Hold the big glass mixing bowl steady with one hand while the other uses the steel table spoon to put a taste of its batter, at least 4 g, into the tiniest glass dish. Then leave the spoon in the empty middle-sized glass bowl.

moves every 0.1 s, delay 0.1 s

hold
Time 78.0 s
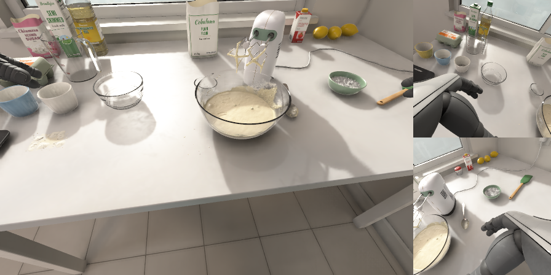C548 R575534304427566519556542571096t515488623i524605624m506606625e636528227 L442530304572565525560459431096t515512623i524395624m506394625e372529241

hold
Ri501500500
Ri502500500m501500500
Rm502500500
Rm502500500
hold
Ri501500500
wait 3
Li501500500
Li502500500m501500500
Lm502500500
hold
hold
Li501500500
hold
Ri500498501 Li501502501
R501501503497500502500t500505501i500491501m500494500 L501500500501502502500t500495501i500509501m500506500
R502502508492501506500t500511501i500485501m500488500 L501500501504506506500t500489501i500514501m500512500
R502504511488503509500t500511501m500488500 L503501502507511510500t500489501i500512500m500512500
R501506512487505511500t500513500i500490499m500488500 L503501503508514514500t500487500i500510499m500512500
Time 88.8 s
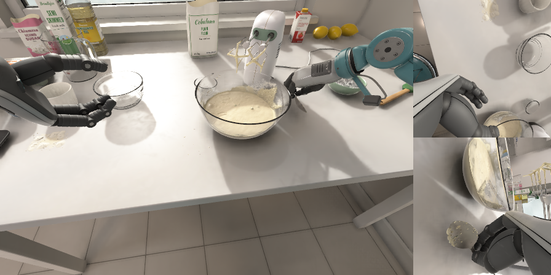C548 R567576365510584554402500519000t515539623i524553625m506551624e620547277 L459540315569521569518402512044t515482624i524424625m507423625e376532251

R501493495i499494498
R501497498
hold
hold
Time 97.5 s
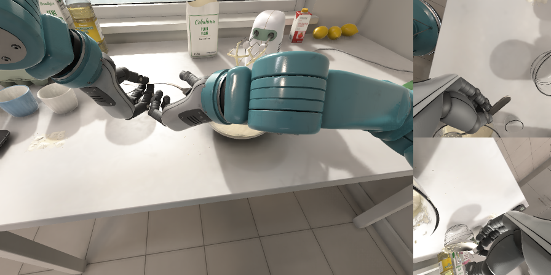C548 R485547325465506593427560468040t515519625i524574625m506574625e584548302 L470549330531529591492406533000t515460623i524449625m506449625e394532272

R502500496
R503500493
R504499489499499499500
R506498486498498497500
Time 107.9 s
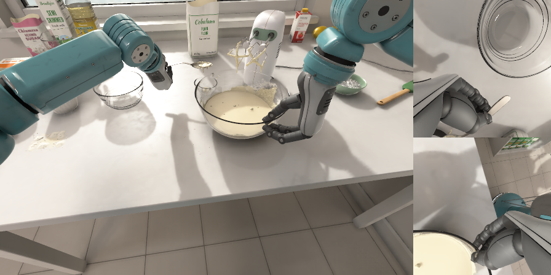C548 R534566321449572548531567432000t515539625i524554625m505552624e608537289 L469566384506516599486402516000t514460623i522449625m506449625e421541286

L496490502505501517500
L497488501505501517500
L499488501505501517500
L501487501506501517500
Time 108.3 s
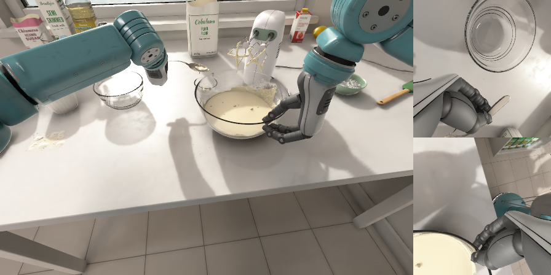C548 R534566321449572548531567432000t515539625i524554625m505552624e608537290 L467561384505510599511401509000t514460623i522449625m506449625e424536287

L504487500506501517500
L507488499505501517500t502466481i497517491m497522484
L508488499505501516500
L509488498506501516500
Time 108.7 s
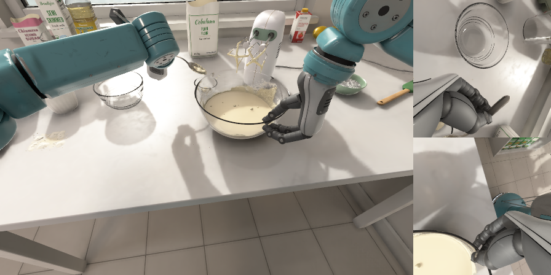C548 R534566321449572548531567432000t515539625i524554625m505552624e608537290 L470556384505503600535406501000t514460623i522449625m506450625e429532288

L510489498506502517500
L513490497506502517500
L514490497506502516500
L515491496506502516500
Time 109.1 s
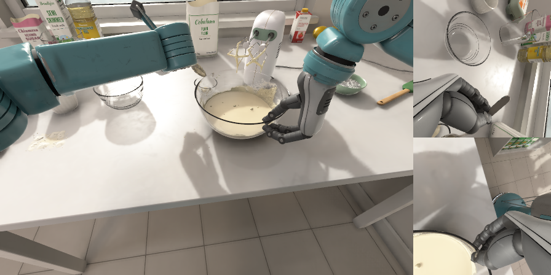C548 R534566321449572548531567432000t515539625i524554625m505552624e608537289 L475551383508496600557418492000t514460623i522449625m507450625e435530289

L515491495506502516500
Rt499516494m500496499 L516491495507503516500
L516491495507503517500
L517492495507503517500e512505501
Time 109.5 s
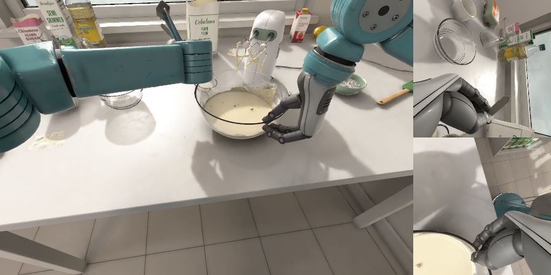C548 R534566321449572548531567432000t515539625i524554625m505552625e608537290 L481547381514489598575436482000t514460623i522449625m507450625e440528289

L517493494507503516500e509510501
L516496494507503515500e507511501
L514496495507503514500e506510501
L508498497504502509500e502507500
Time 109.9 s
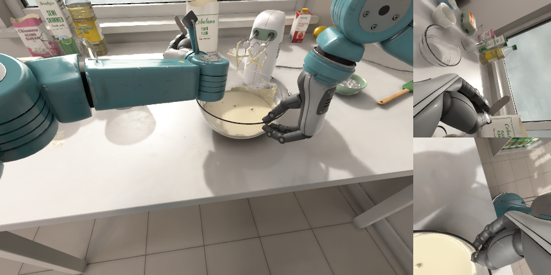C548 R534566321449572548531567432000t515538625i524554625m505552625e608537290 L489545379522483596586457473000t514460623i522449625m507450625e444532289

hold
hold
hold
L500500500
